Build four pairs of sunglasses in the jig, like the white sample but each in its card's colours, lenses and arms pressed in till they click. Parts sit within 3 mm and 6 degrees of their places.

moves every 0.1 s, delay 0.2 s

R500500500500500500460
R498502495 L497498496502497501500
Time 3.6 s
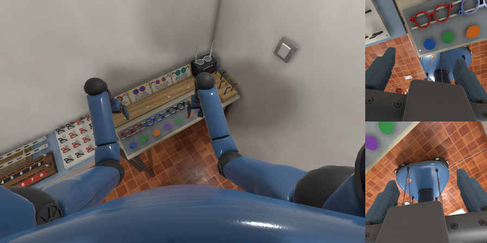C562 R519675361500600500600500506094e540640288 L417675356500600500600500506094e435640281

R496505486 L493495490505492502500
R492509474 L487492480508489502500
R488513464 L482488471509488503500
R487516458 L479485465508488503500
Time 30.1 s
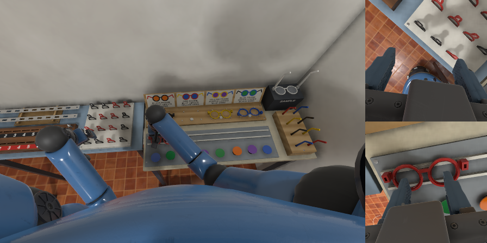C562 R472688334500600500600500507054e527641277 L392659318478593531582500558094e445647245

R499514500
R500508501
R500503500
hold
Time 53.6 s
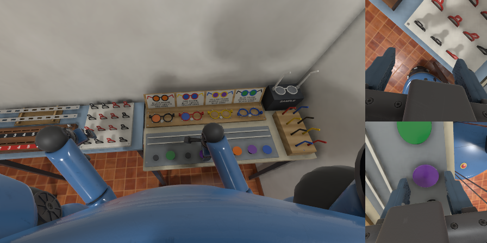C562 R524688314500600500506500400057e555646242 L392659318478593531582500558094e445647245

R499512500
R500507500
R500504500
hold
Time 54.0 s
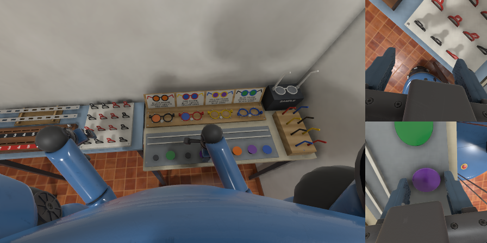C562 R524692315500600500506500400057e555646242 L392659318478593531582500558094e445647245

hold
R500499500500500500484
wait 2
R500500500
hold
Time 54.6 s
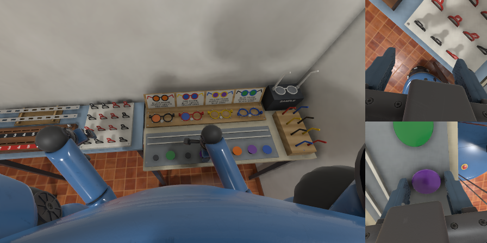C562 R524693315500600500506500400057e555646242 L392659318478593531582500558094e445647245

hold
R500498500
R501488502500500500495
R502479506
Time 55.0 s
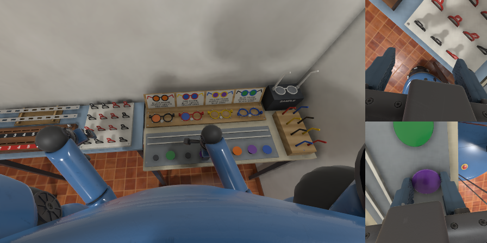C562 R524693315500600500506500400045e555646242 L392659318478593531582500558094e445647245

R505481516
R509488528
R513494540
R515498548
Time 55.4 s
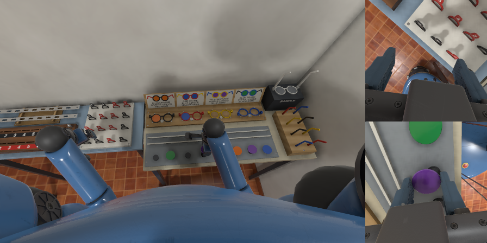C562 R526686320500600500506500400045e553647246 L392659318478593531582500558094e445647245

R516500551
R517500552
R517499552
R517499551
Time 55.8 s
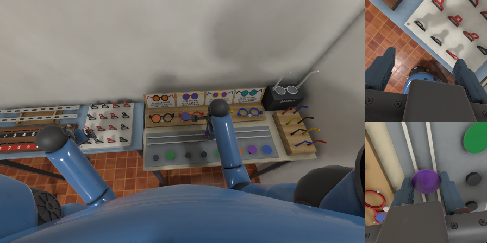C562 R533685341500600499506499400045e548646263 L392659318478593531582500558094e445647245

R516500549
R514500545
R511503534
R507505521
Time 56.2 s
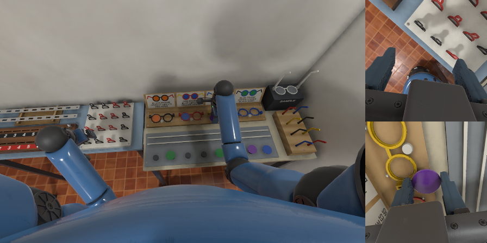C562 R540685363500600499506499400045e547642283 L392659318478593531582500558094e445647245

R503503510
hold
hold
hold
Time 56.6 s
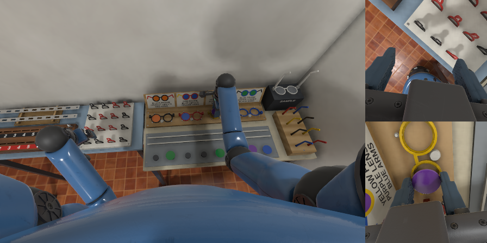C562 R543686371500600500506500400045e548638292 L392659318478593531582500558094e445647245

R499508500
R499515500
R499513499
R500508499
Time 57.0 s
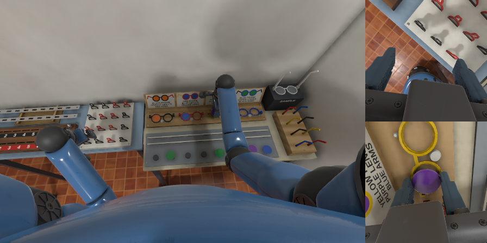C562 R543689371500600500506500400045e548638292 L392659318478593531582500558094e445647245

R500505500
R500503500500500500510
R500501500500500500505
hold
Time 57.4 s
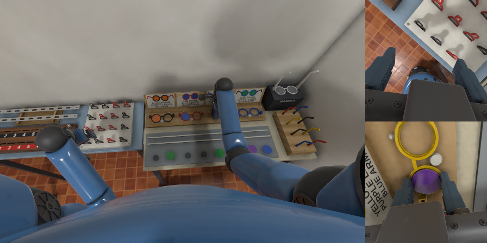C562 R542692371500600500506500400045e548639292 L392659318478593531582500558094e445647245

hold
hold
hold
hold
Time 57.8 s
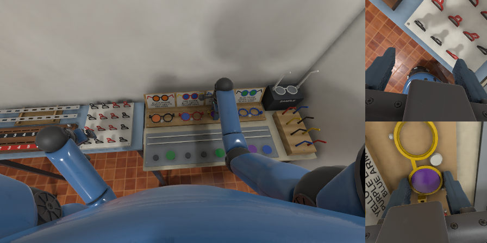C562 R542692371500600500506500400050e548639292 L392659318478593531582500558094e445647245

R500498500
R500496499500500500460
R500496500500500500460
R500498500500500500472
hold
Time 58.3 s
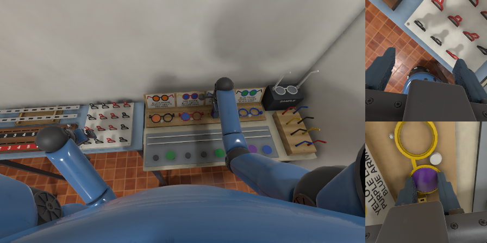C562 R542691371500600500506500400021e548639291 L392659318478593531582500558094e445647245

hold
hold
R500501500
R500504500
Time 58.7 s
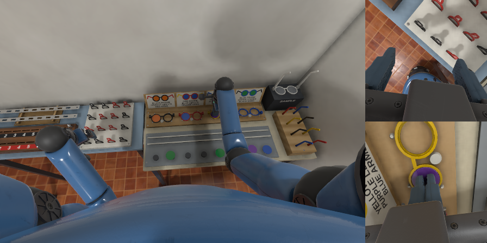C562 R542691371500600500506500400005e548639291 L392659318478593531582500558094e445647245

R500507499
R500509499
R500512499
R501516498
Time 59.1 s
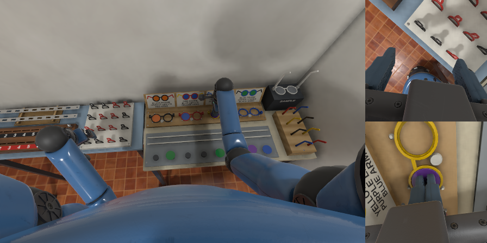C562 R542692371500600500506500400005e548639292 L392659318478593531582500558094e445647245

R501519498
hold
hold
R501505498
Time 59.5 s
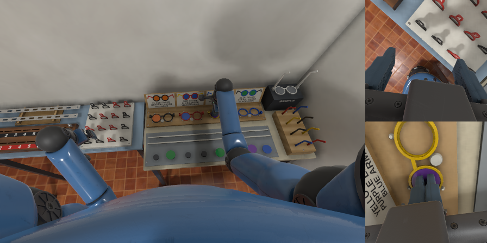C561 R543693373500600501506501400005e548639293 L392659319478592531582500558094e445647246

R502493497498500500540
R506482494499500500540
R511477486500500500540
R520485473501500500540
